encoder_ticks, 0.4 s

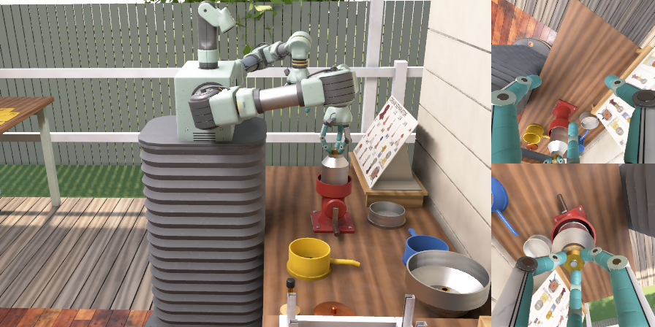R joints 103 14 -99 102 -109 98 110, 448 -1 285, 0 0 -100, -59 81 0, 26, tips 0 -20 145, 21 8 146, -15 14 146. L joints 95 70 -72 131 -123 135 73, 339 329 348, 0 0 -100, 51 86 0, 108, tips 0 62 147, 54 -31 147, -54 -31 147. Torso joints 374. Base. Camera 210 -1627 861, -4 93 -36, 100 4 -1
3221,2209,925,3207,808,3168,3294,26,0,-20,145,21,8,146,-15,14,146,3131,2847,1233,3538,644,3580,2875,108,0,62,147,54,-31,147,-54,-31,147,374,0,0,2048

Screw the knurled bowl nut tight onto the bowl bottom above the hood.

3224,2209,924,3206,811,3168,3275,7,0,-21,145,19,9,146,-14,13,146,3131,2846,1233,3538,644,3580,2874,108,0,62,147,54,-31,147,-54,-31,147,374,0,0,2048
